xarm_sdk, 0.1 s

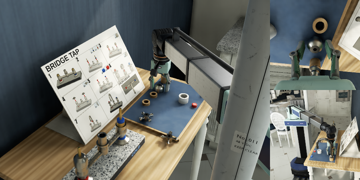R 619 594 32, 0 0 -100, -19 98 0, 55. Camera -357 144 724, 72 42 -55, 51 -86 0
arm.set_servo_cartesian([618.8, 593.6, 32.1, 179.9, 0.1, -168.9])
arm.set_gripper_position(483)

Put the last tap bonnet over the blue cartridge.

arm.set_servo_cartesian([618.7, 593.5, 30.3, 180.1, -0.4, -168.9])
arm.set_gripper_position(129)
